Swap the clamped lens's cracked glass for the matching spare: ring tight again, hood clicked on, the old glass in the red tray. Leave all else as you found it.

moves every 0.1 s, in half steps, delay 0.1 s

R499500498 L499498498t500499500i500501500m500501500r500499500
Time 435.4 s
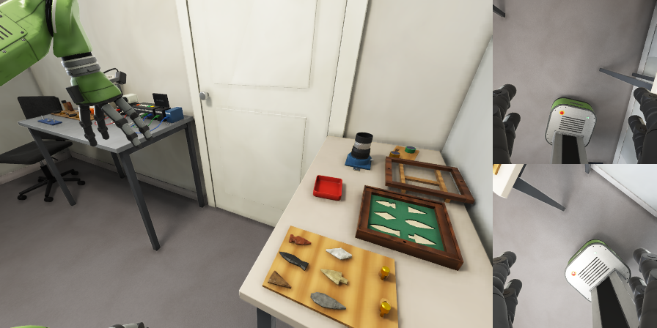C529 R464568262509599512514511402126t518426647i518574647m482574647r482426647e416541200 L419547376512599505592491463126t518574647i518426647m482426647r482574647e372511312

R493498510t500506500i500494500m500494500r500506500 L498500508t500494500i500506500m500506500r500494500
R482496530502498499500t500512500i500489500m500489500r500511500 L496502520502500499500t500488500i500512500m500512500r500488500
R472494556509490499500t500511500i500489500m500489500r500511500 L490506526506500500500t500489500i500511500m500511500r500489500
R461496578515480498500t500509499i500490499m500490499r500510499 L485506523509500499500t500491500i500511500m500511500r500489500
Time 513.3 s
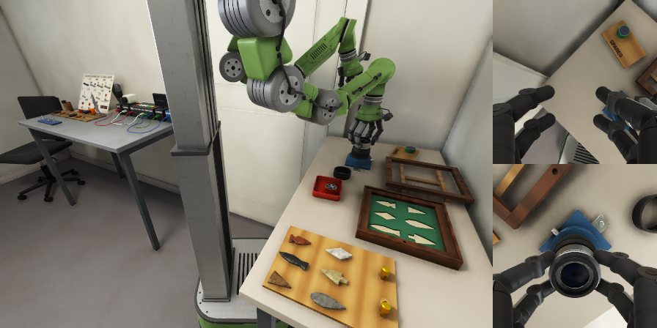C529 R609590451500600500402501479041t518472646i518528646m482528646r482472646e546541409 L611553492536593508523500403045t518531646i518469646m482469647r482531647e524536480

R499498498500618500500i500484496m500485496r500516496
R499498498500618500500t500510498
R497498497500618500500
R497498497500618500500
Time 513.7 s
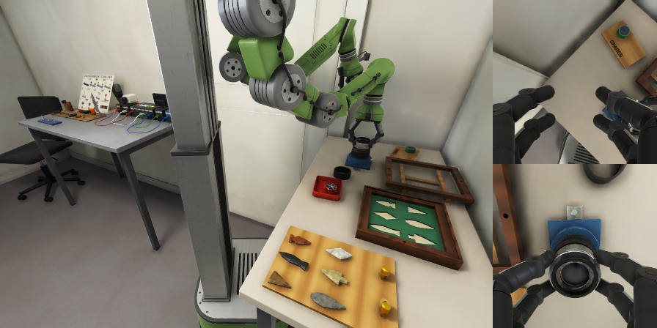C529 R609590451501600500425501566040t519472646i518528646m482528646r482472646e546544409 L611553492536593508523500403045t518531646i518469646m482469647r482531647e524536480

R497498497500618500500t499508498i500486497m500487497r500514497
R497498497500618500500t499507498i500488497m500488497r500512497
R496498499500616500500t499506498i500489497m500490497r500511497
R498498499500618500500t500505499i500490498m500491498r500510498
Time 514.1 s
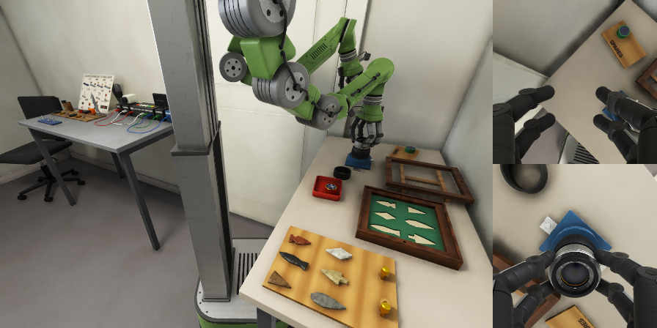C529 R609590451501600499488501599041t519472646i518529646m482528646r482472646e546545410 L611553492536593508523500403045t518531646i518469646m482469647r482531647e524536480

R498498499500618500500t500506499m500490498
R497498497502618501500t500509498i500486496m500487497r500514496
R497500497502618501500r500515496
R497500497500618500500r500513497
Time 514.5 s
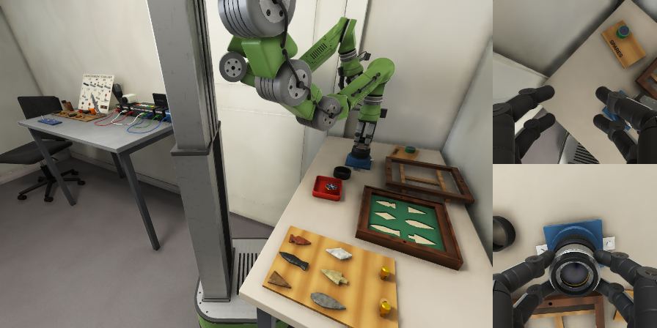C529 R609590451500600499565501576041t519472646i518528646m482528646r482472646e547546410 L611553492536593508523500403045t518531646i518469646m482469647r482531647e524536480

R498498499500618500500t500507498i500488497m500489497r500512497
R498498499500618500500t499506498i500489497r500511497
R496498499500610500500m500491498r500510497
R498498499500572500500m500490498r500511497
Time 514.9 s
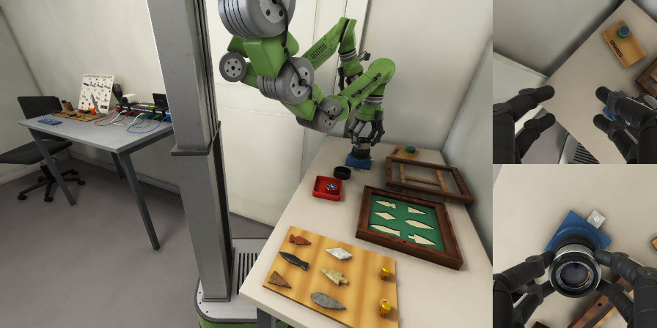C529 R609590451499600500600501492041t519471646i518528646m482528646r482472646e547547410 L611553492536593509523500403045t518531646i518469646m482469647r482531647e524536480

Rt500510498i500485496m500486497r500515496
Rt500512497i500482495m500483495r500519495
Rt500513496i500481495m500482495r500520494
Rt500509498i500486497m500487497r500514497
